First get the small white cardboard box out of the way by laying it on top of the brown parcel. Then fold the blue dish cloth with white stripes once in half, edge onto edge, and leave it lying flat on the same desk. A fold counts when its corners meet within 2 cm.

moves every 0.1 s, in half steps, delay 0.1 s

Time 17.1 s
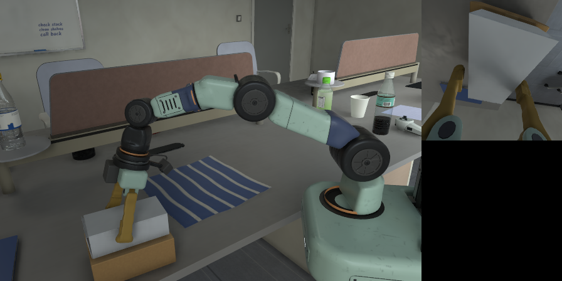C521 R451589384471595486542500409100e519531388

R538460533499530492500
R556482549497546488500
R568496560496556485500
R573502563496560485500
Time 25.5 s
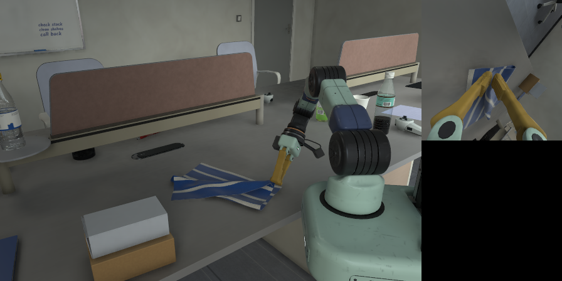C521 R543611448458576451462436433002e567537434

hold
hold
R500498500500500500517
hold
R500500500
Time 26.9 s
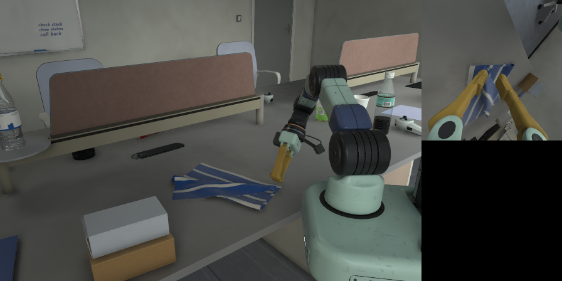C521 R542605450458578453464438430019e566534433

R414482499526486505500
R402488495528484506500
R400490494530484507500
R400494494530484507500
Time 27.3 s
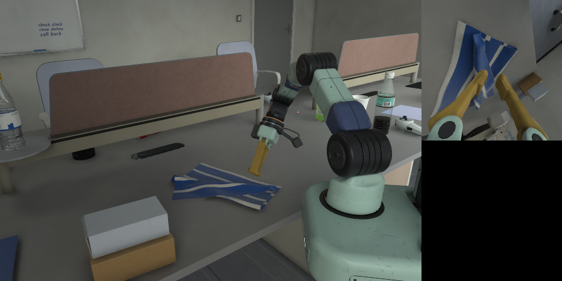C521 R520601449461586466476455414019e556526427

R399496495530484507500
R399500495530484507500
R399502495528484509500
R398506494530484510500
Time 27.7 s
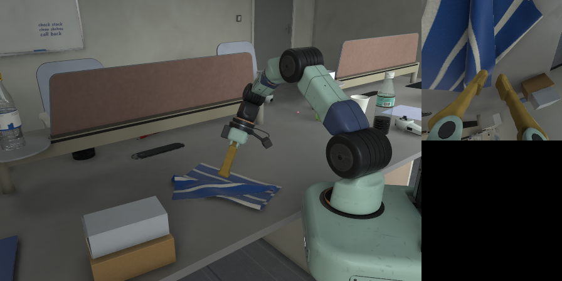C521 R498601447461590480489474404019e546524421

R396508496531486508500
R398510497530486507500
R405510497527486507500
R415510497524486508500
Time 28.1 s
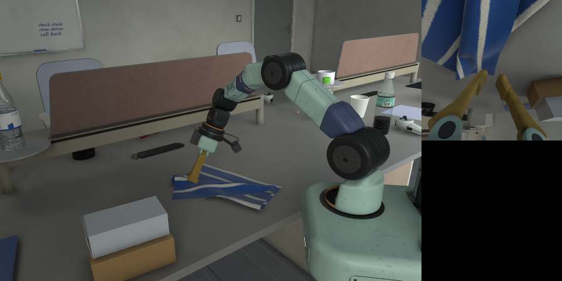C521 R480603446459591493499491400019e536528417

R440506498518490506500
R470502500509496504500
hold
hold
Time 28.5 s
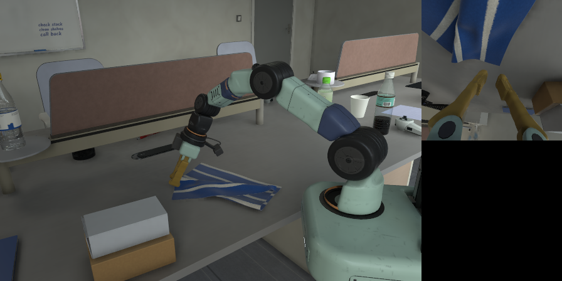C521 R472604446457590498503500400019e532530416

R500500500
R498504499
R493522500
R487540501
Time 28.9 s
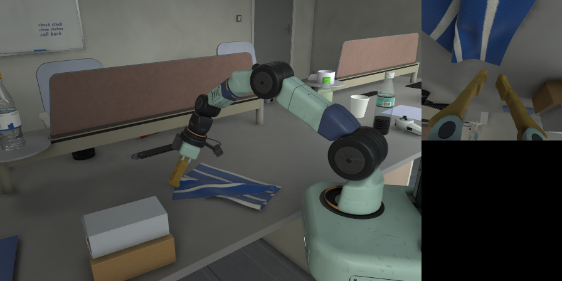C521 R471606446456590498503500400019e531531416

R487546501
R492540501
R497526500
R500514500
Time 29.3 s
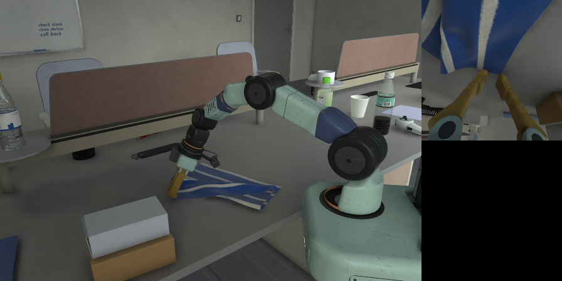C521 R469614446456590498503500400019e529537417

R500506500
hold
R500504500
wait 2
R500506500501500498491
R500508500501500498491
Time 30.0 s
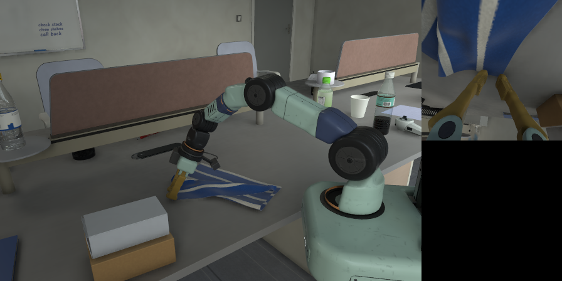C521 R469614446456590499503500400019e529537417

R500508500500500500491
hold
R500506500498500499495
R500506500498500499495
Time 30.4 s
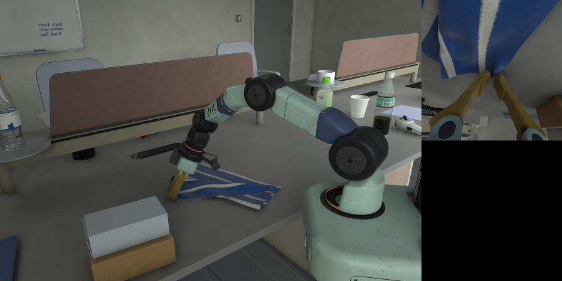C521 R469615446456590499503500400002e528537418

hold
hold
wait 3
R505474506502504501500
R511440513502510501500
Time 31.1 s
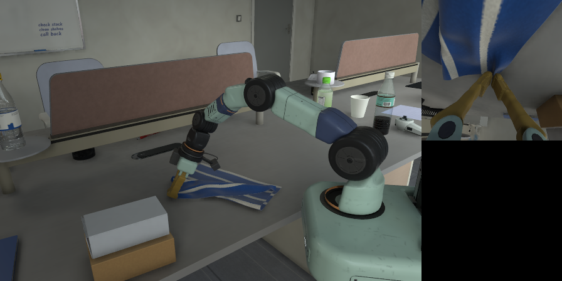C521 R470614446456590499503500400002e529536417

R517418517502520504500
R521412518501526506500
R529414521502530507500
R537416524502530507500
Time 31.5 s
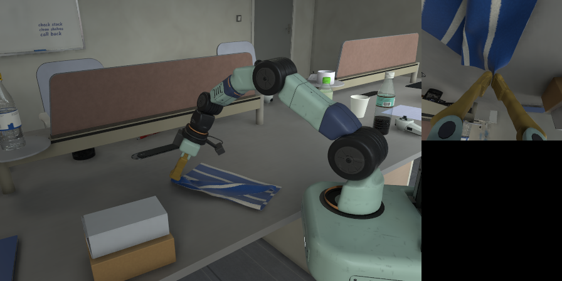C521 R473597450453588507487501401002e536524413

R543422529502530507500
R548426533502530507500
R554436542501532506500
R554450552501532506500
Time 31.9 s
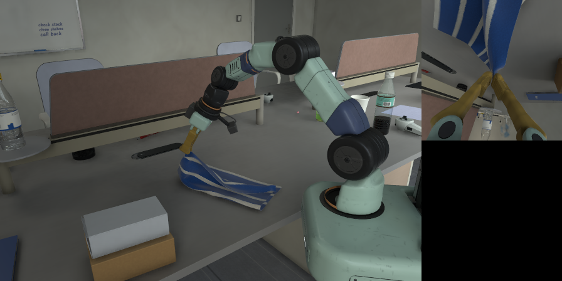C521 R483581456452585519466502406002e545515409

R539482568502532507500
R521514580502530507500
R505534578502528507500
R496540566504526505500
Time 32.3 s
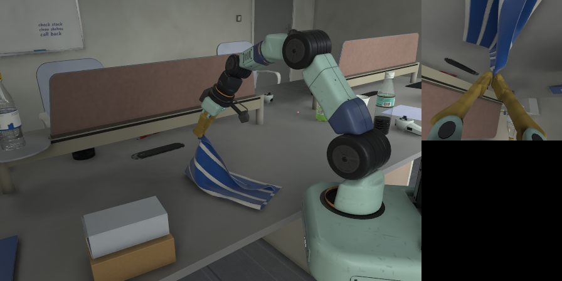C521 R490579471453583530446500416002e546518414

R496528539503516502500
R498512513502506501500
hold
hold
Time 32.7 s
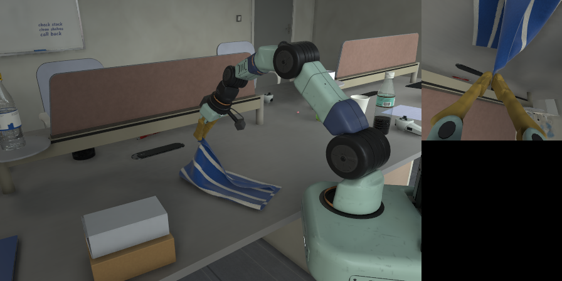C521 R489583478454581536438500422002e544521416

hold
hold
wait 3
R500520517
R500544534
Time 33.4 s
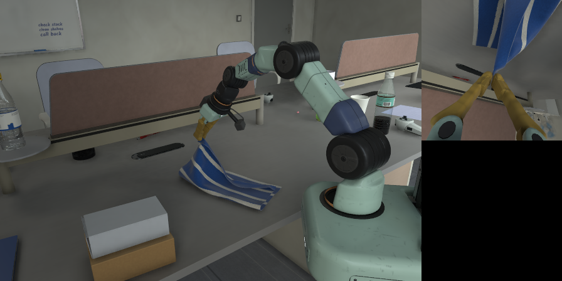C521 R489584478454581536438500421002e544522417

R497558545
R498560546
R498558540
R498558533
